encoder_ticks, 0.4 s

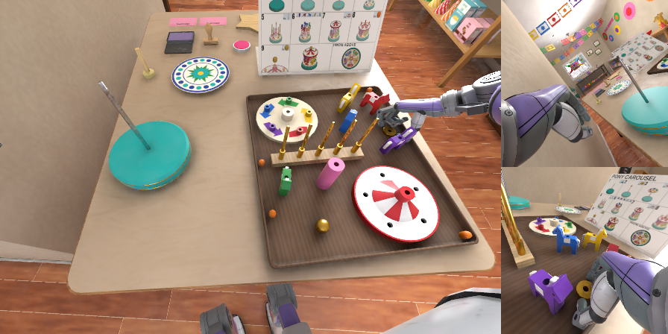R joints 75 76 -72 47 150 -63 -69, 426 -538 730, -13 35 -93, 94 34 0, 26, tips 16 19 107, 17 75 107, 6 44 74, -10 40 66. L joints 95 94 -79 108 149 -16 -67, 519 362 909, 43 -24 -87, -76 42 -50, 10, tips 15 -34 125, 21 -60 126, 4 -59 125, -12 -60 122. Torso joints 342. Base. Head -18 59. Camera 174 -21 1205, 48 -16 -86, -31 -95 0
2898,2909,1233,2581,3753,1329,1263,26,16,19,107,17,75,107,6,44,74,-10,40,66,3131,3122,1146,3275,3739,1867,1286,10,15,-34,125,21,-60,126,4,-59,125,-12,-60,122,342,0,0,2048,1841,2723

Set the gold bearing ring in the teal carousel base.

2897,2909,1233,2582,3752,1330,1263,17,16,24,107,17,67,107,6,44,75,-10,40,66,3130,3122,1146,3275,3739,1867,1287,10,15,-34,124,21,-60,126,4,-60,125,-12,-61,122,342,0,0,2048,1841,2723
